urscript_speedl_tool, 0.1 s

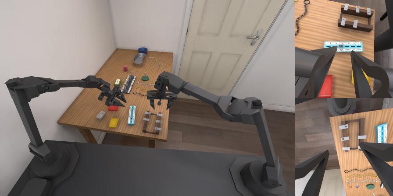R 74 541 472, 1 100 -1, -100 1 4, 66. L -153 611 565, 61 79 -6, -22 10 -97, 30. Camera 730, 0 70 71, 100 0 0

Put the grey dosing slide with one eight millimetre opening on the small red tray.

speedl(in_tool([0.000, 0.000, 0.000, 0.00, 0.00, 0.00]), a=5) # right
rq_move(0) # right
speedl(in_tool([-0.016, -0.026, 0.149, 0.18, 0.13, -0.63]), a=5) # left
rq_move(139) # left
